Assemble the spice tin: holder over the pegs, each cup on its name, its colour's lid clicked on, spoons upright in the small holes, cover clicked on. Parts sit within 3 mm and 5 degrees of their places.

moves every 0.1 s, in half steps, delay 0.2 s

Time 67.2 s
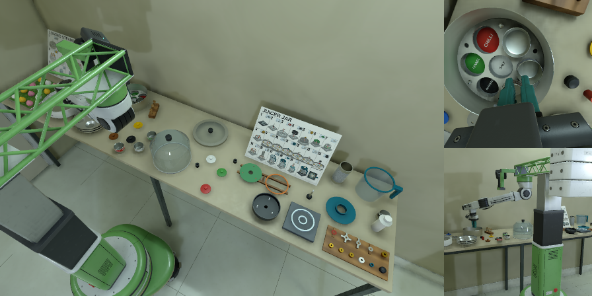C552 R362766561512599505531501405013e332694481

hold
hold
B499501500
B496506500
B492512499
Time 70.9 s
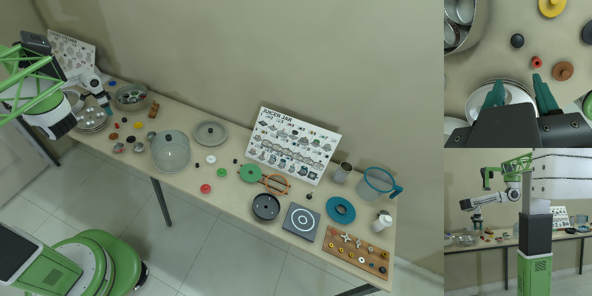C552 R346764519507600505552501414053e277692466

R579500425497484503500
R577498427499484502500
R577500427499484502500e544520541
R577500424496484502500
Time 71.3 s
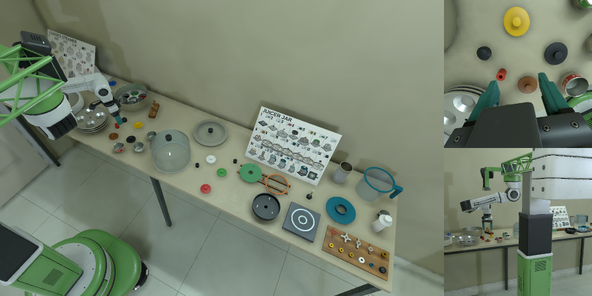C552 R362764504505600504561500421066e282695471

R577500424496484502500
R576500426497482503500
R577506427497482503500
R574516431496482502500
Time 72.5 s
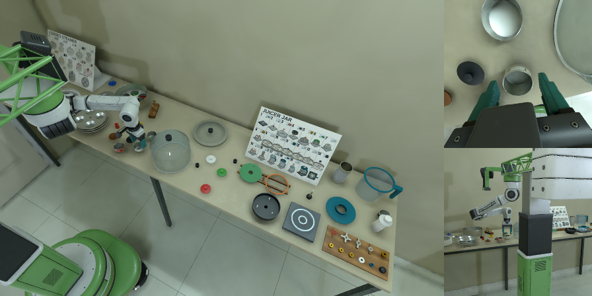C552 R395776472500600500582500443066e313717486

hold
hold
hold
R498500499
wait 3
R497512500
R497524500
R499528502502498501500
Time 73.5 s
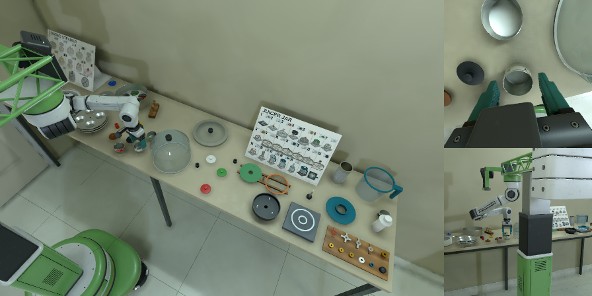C552 R394776472500600500582500443066e313717486

R500524500
R500516500501500498500
hold
hold
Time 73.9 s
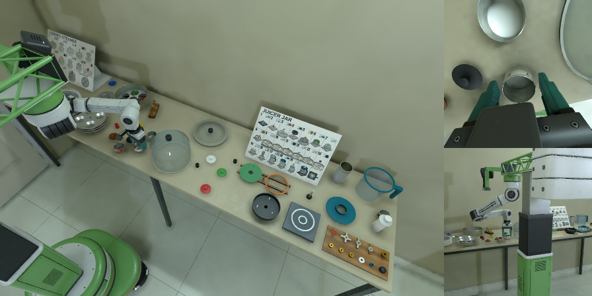C552 R394782472499600500583501444066e313719485

R500498500500500500474
hold
hold
hold
hold
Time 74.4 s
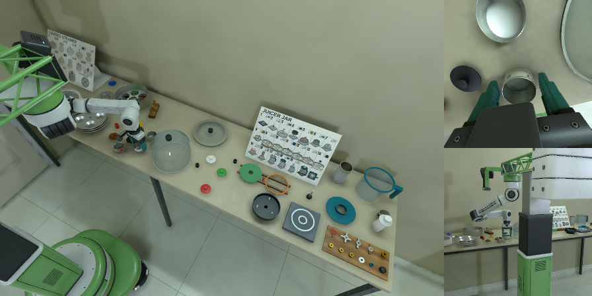C552 R394782472500600501582500443066e312719484

hold
hold
hold
hold
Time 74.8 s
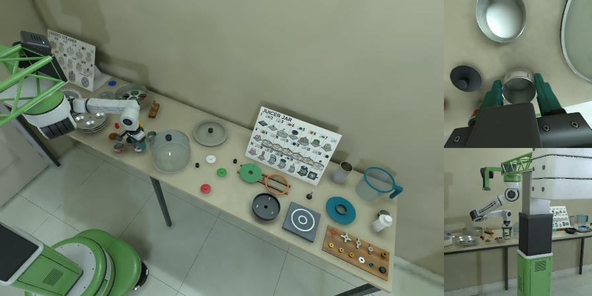C552 R394782472500600501582500443053e312719484

hold
R500476500
R500448500499498502500
R496422507499492502500
R494410519500486500500
R488418538500484500500e488460516
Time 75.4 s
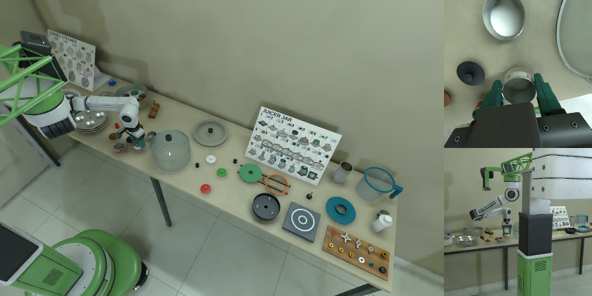C552 R394775473500600500583500445053e312718486

R481436558500482500500
R475460580500482500500
R469480596500482500500
R467492604500482500500
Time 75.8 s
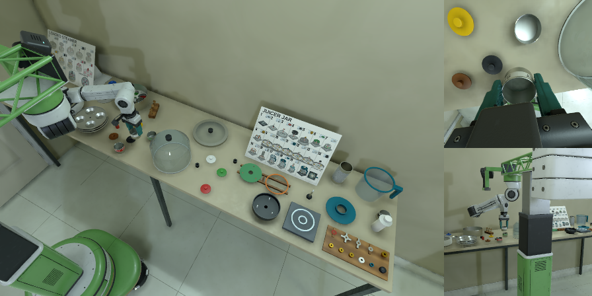C552 R391759482500600500589500455053e310710488

R466496606500484500500
R469498605502484501500
R466500606502484501500e493478505
R466500606503484500500e496478507
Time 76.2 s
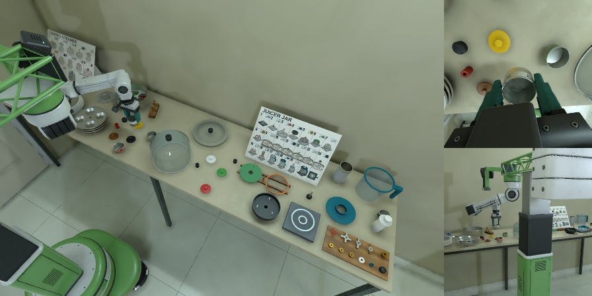C552 R384758504500600499594500466053e304706487

R466500606501484498500e502480510
R469500605500484500500
R469498605502484501500
R469500605503484500500
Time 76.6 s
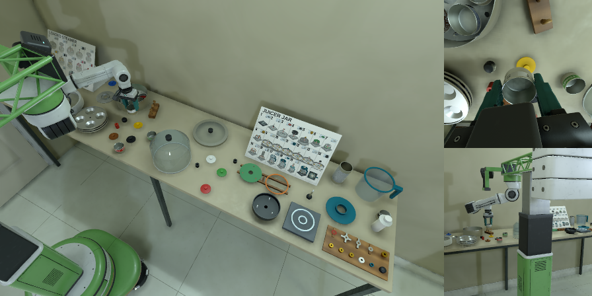C552 R377758527500600499598500478053e303702488

R466500606503484500500
R467500604502484501500
R469500605502484501500
R470502601503484500500e550476531
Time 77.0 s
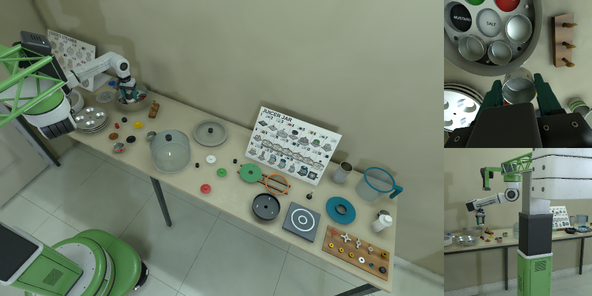C552 R370758549500600499599500490053e308699492

R472508593503486500500
R479514569503488500500
R487518545502490501500
R496514520
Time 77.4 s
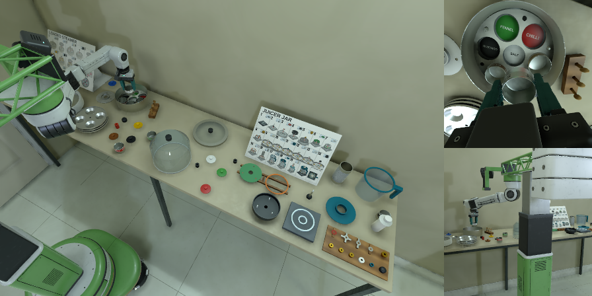C552 R363759570500600499600500501053e319695499

hold
R500500500
hold
hold
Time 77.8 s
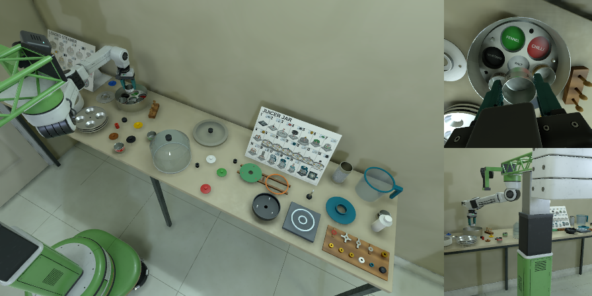C552 R362761574500600500600500504053e325695501

R501516498
R503534500
R502552501
R500556500
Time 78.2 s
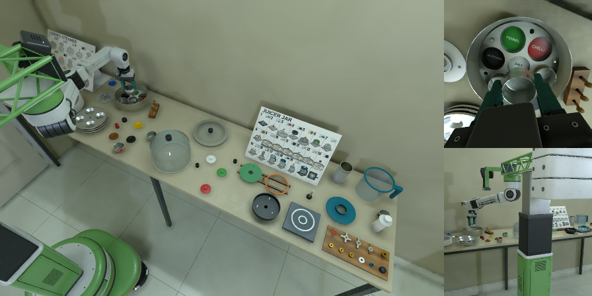C552 R362764574500600500600500504053e325695500

R501548498
R500532500
R500516500
hold
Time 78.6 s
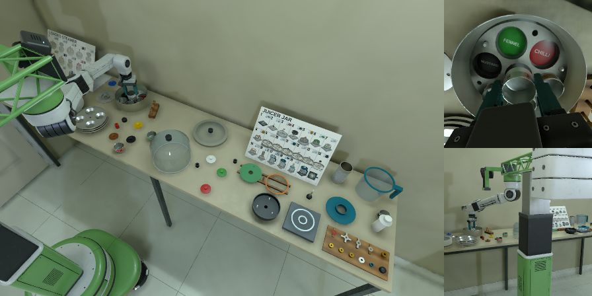C552 R363774574500600500600500504053e328700500

hold
R500502500
R500504500
R500510500501500498500
R500514500
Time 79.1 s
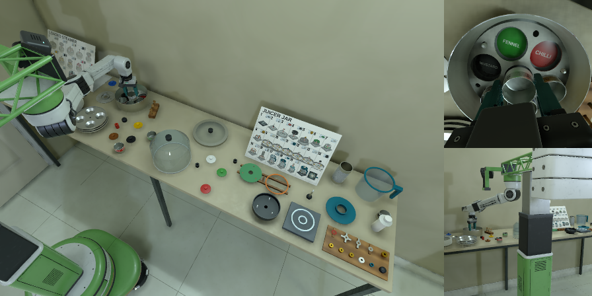C552 R362776574500600500600500504053e329702500

R501522498
R501524498
R498516499
hold
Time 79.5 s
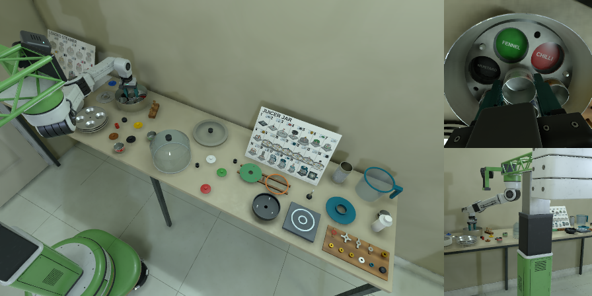C552 R363779574500600500600500504053e330703499

hold
R500500500500500500510
R500500500500500500506
hold
hold
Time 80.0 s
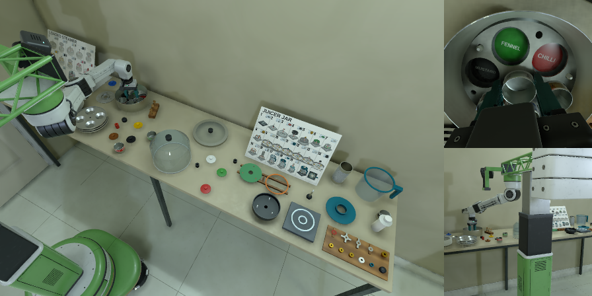C552 R362781574500600500600500504053e331704499

hold
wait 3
R501480498
R501456498499500502500
R500432500e481466507
